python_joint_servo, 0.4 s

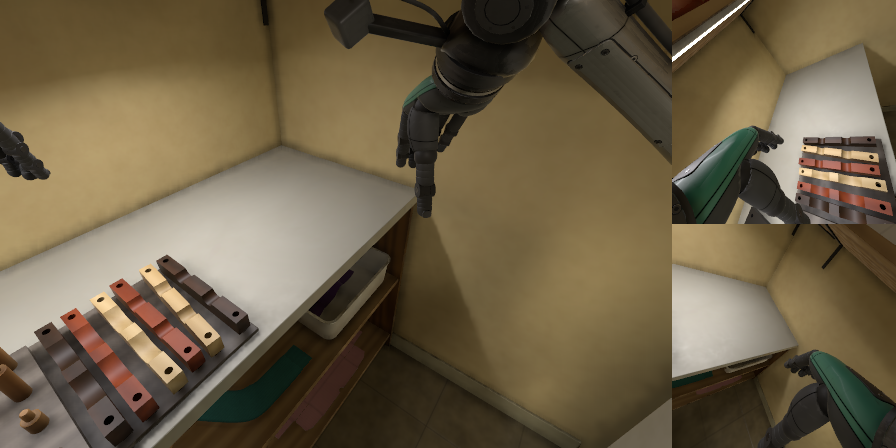R joints 84 35 -51 115 58 -111 61, 466 -97 332, 0 1 -100, 100 0 0, 96, tips 15 -12 123, 21 106 124, 4 106 125, -13 107 122, -28 104 102. L joints 31 78 10 119 79 -94 27, 419 367 339, 0 0 -100, -100 0 0, 96, tips 15 12 123, 21 -106 124, 4 -106 125, -13 -107 122, -28 -104 102. Torso joints 297. Base. Head 0 32. Camera 123 -5 518, 80 1 -59, 0 -100 0
right.servo_j([1.473, 0.611, -0.890, 2.012, 1.018, -1.929, 1.070])
right.gripper.move(0.096)
right.move_thumb(0.015, -0.012, 0.123)
right.move_index(0.021, 0.106, 0.124)
right.move_middle(0.004, 0.106, 0.125)
right.move_ring(-0.013, 0.107, 0.122)
right.move_little(-0.028, 0.104, 0.102)
left.servo_j([0.535, 1.369, 0.167, 2.081, 1.386, -1.647, 0.467])
left.gripper.move(0.096)
left.move_thumb(0.015, 0.012, 0.123)
left.move_index(0.021, -0.106, 0.124)
left.move_middle(0.004, -0.106, 0.125)
left.move_ring(-0.013, -0.107, 0.122)
left.move_little(-0.028, -0.104, 0.102)
torso.move(0.297)
base.move(0.000, 0.000, 0.000)
head.move(0.004, 0.561)

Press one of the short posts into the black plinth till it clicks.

right.servo_j([1.469, 0.618, -0.887, 2.011, 1.018, -1.923, 1.065])
left.servo_j([0.567, 1.387, 0.123, 2.080, 1.395, -1.632, 0.477])
base.move(-0.027, 0.062, -0.130)
